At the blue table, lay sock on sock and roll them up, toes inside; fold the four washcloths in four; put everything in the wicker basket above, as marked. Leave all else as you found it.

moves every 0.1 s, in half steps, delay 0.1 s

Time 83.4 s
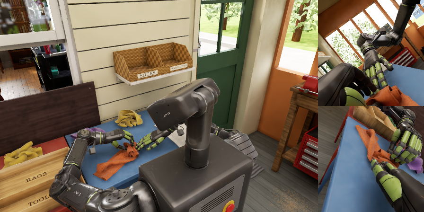C527 R495681480490599498402490484030t555604574i527643596m504653602r482645598l460623586e590660467 L461669474559579518425562477021t515471624i521435625m504435625r488435622l473433609e417649389

L479470485498492511500
L471462481495490515500
L462462474494486516500
L460468471494482513500
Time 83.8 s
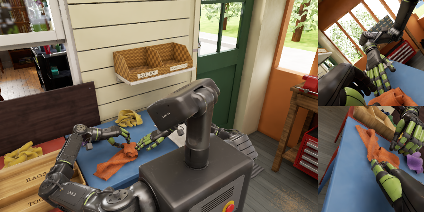C527 R495681480490599498402490484030t555604574i527643596m504653602r482645598l460623586e590660467 L454662470548585519421552468021t515471624i521435625m504435625r488435622l473433609e410642383

L457472466493482512500
L456474464493482512500e468470454
L455478462494482513500e469468448
L455480460495482510500e473474446
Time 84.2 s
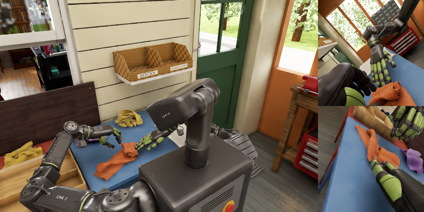C527 R495681480490599498402490484030t555604574i527643596m504653602r482645598l460623586e590660467 L445657464539590521422544456021t515471624i521435625m504435625r488435622l473433609e404638374

L455484460495482510500
L458488460495484510500
L468494468495488508500
L480496480496492505500
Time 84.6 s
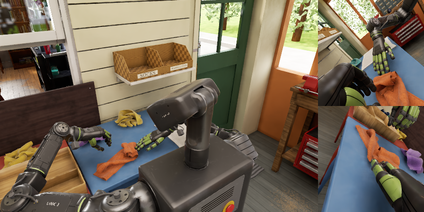C527 R495681480490599498402490484030t555604574i527643596m504653602r482645598l460623586e590660467 L436655456529593522425536445021t515471624i521435625m504435625r488435622l473433609e399633362

L492498491
L498498497
hold
hold
hold
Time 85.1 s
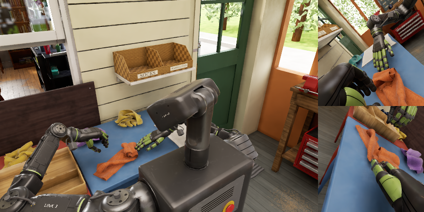C527 R495681480490599498402490484030t555604574i527643596m504653602r482645598l460623586e590660467 L433655454527594521426534443021t515471624i521435625m504435625r488435622l473433609e398632359

hold
hold
L503498501
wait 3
R499498498
R497500499
R494500499501498497500
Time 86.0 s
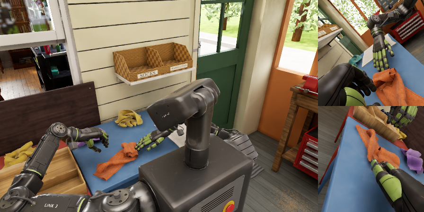C527 R494681480490599498402490484030t555604574i527643596m504653602r482645598l460623586e590660467 L434655454527594521425534443021t515471624i521435625m504435625r488435622l473433609e398632360

R492500498
R489500498499498498500 L501498497
R487500499498496501500
R484498501499494506500
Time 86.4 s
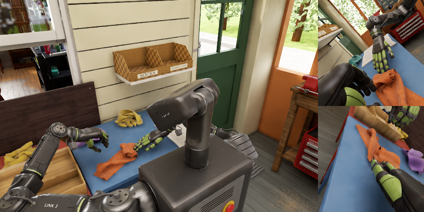C527 R492682480492600498402491482030t555604574i527643596m504653602r482645598l460623586e587660468 L434655454527594521425534443021t515471624i521435625m504435625r488435622l473433609e398632359

R482498502498492508500
R482498502499492510500
R481498500499492510500
R482498502499492510500
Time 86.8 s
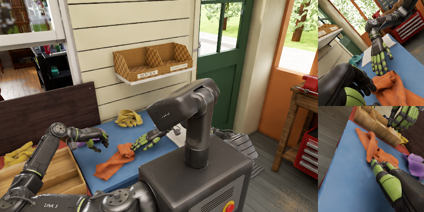C527 R488682480486599496404486477030t555604574i527643596m504653602r482645598l460623586e584662468 L434655454527594521425534443021t515471624i521435625m504435625r488435622l473433609e398632359

R482498502498492511500
R479498501496490509500
R479498501496490509500
R481496500496490509500
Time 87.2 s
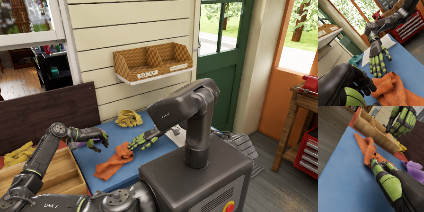C527 R484682481480598493407478471030t555604574i527643596m504653602r482645598l460623586e581663467 L434655454527594521425534443021t515471624i521435625m504435625r488435622l473433609e398632359

R481496500498490511500
R481496500499492510500
R483498499498492508500
R482498497497492507500
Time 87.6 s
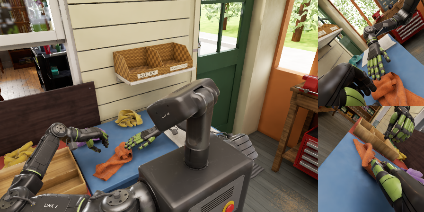C527 R478682481472595489411470464030t555604574i527643596m504653602r482645598l460623586e575665467 L434655454527594521426534443021t515471624i521435625m504435625r488435622l473433609e398632359

R482498497497492507500
R481498496497492507500
R481498496497492507500
R482498495497492507500
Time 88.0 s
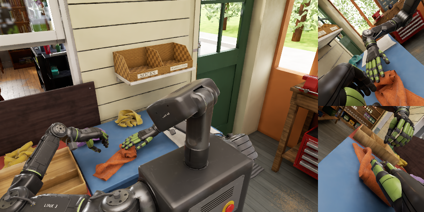C527 R474682480469594485415466460030t555604574i527643596m504653602r482645598l460623586e572666467 L434655454527594521426534443021t515471624i521435625m504435625r488435622l473433609e398632359

R482498495499494506500
R485500495498494504500
R487500494498494504500
R490498495498496504500
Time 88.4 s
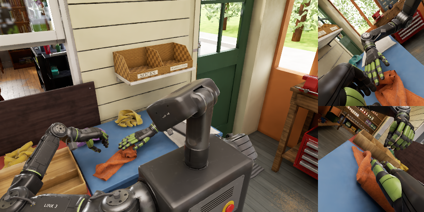C527 R470682479466592481419461456030t555604574i527643596m504653602r482645598l460623586e566666467 L434655454527594521426534443021t515471624i521435625m504435625r488435622l473433609e398632359

R492498495499498503500
R495498496499498503500
R496498498
hold
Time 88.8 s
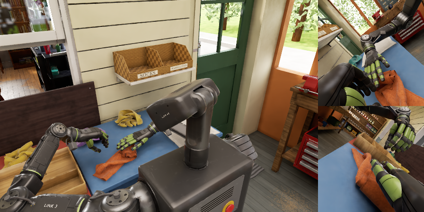C527 R468682478465591480421459455030t555604574i527643596m504653602r482645598l460623586e565667466 L434655454527594521426534443021t515471624i521435625m504435625r488435622l473433609e398632359

hold
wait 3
R506500501
hold
hold
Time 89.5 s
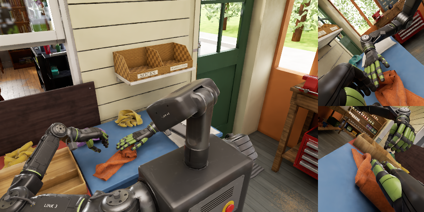C527 R468682478465591479421459455030t555604574i527643596m504653602r482645598l460623586e565667466 L434655454527594521426534443021t515471624i521435625m504435625r488435622l473433609e398632359

hold
hold
R502502499 L501498497
R502506499499500503500 L501498494500498500500
R502510499498500504500 L500498493500496500500
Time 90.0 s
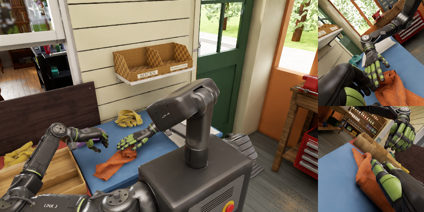C527 R468683479464591479421459455030t555604574i527643596m504653602r482645598l460623586e565667466 L433655454527594521426534443021t515471624i521435625m504435625r488435622l473433609e398632359

R502514499498500504500 L497496492
R502516499498500504500 L496496490500496500500
R502514499499500506500 L497498488500496500500
R502512499499500506500 L497498488500496500500
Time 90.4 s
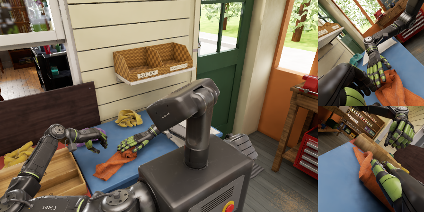C527 R468687479461589478422455455030t555604574i527643596m504653602r482645598l460623586e565669464 L432655452526594522428534440021t515471624i521435625m504435625r488435622l473433609e398632356

R499508498498498504500 L497498488500496500500
R496504498498498504500 L494498487500496500500
R492500495499496503500 L494498487500494500500
R488500493 L497496488
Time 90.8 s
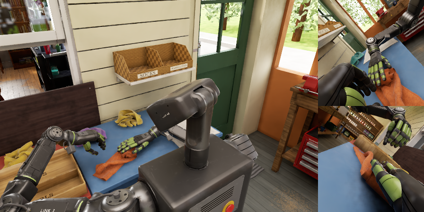C527 R467688478459588476424453455030t555604574i527643596m504653602r482645598l460623586e565670463 L431655450526594523429534438021t515471624i521435625m504435625r488435622l473433609e397632353

R485498491500496500500 L495498489500496500500
R483498492498496501500 L495498489500496500500
R482498490499496503500 L497498488501496502500
R484498489501496502500 L497498488501494502500
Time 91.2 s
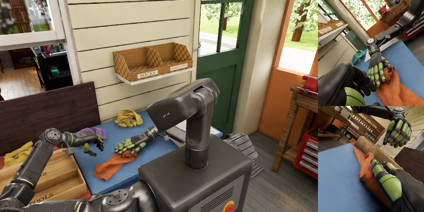C527 R463688476459588474426452453030t555604574i527643596m504653602r482645598l460623586e561670463 L430655447525594523432534436021t515471624i521435625m504435625r488435622l473433609e397631350

R486498490500496500500 L495496489500494500500
R487496491500494500500 L497496488500496500500
R487496491 L496498486500496500500
R486498490500496500500 L495498489500496500500
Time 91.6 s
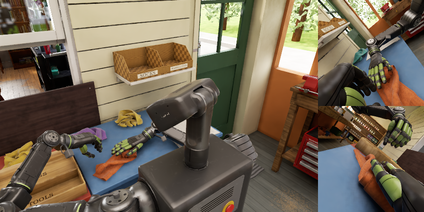C527 R460688475460588473428452450030t555604574i527643596m504653602r482645598l460623586e557670463 L428655445524594525434534433021t515471624i521435625m504435625r488435622l473433609e396631346

R487496491500496500500 L496498490500496500500
R488496493501496502500 L498498489500496500500e499490487
R491496494501496502500 L499498491500496500500
R494496494 L498496494
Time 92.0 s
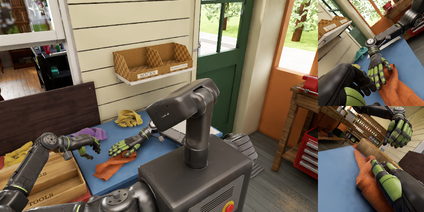C527 R457688473461588472430452448030t555604574i527643596m504653602r482645598l460623586e553669463 L427655443523594525436534431021t515471624i521435625m504435625r488435622l473433609e396630342

R498498497500498500500 L500498496
R499498498
L503498498500498500500
hold
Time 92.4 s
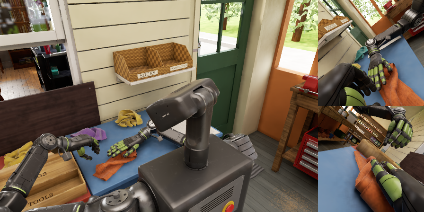C527 R456688472461588471430452447030t555604574i527643596m504653602r482645598l460623586e552668463 L427655442523594526437534431021t515471624i521435625m504435625r488435622l473433609e396629341

hold
hold
R507492500 L504498502498502501500t500512500i500488500m500488500r500488500l500488500
R510484501501502497500 L508498505t500515500i500485500m500486500r500487500l500485500
R517472504501506494500e520488513 L513498509498504504500m500488500r500488499
